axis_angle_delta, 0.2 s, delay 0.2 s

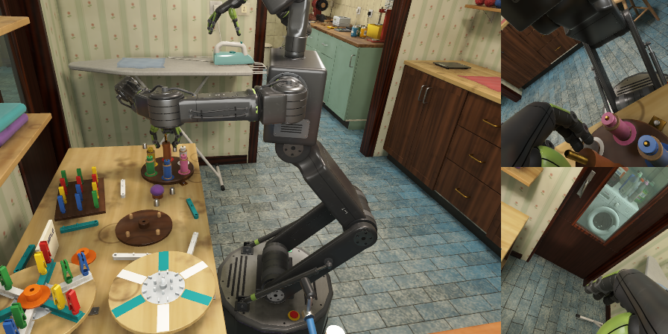R 287 -400 1207, 0 0 -100, 100 0 0, 96, tips 15 -12 123, 21 106 124, 4 106 125, -13 107 122, -28 104 102. L 433 38 892, 0 1 -100, 93 37 0, 40, tips 15 -19 124, 24 -75 126, 6 -74 126, -10 -40 66, -21 -39 60. Base. Camera 106 1141 1437, 2 -87 -49, -100 -6 5

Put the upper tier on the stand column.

right position: 0.0 0.0 0.0; rotation: 0.38 -0.92 -0.04 0.1
left position: 0.0 0.5 2.6; gripper: 4.1; thumb: 0.1 0.0 0.0; index: 0.0 0.0 0.0; middle: 0.0 -0.1 0.0; ring: 0.0 0.0 -0.1; little: 0.0 0.0 0.0
base: 0.0 0.0 0.0
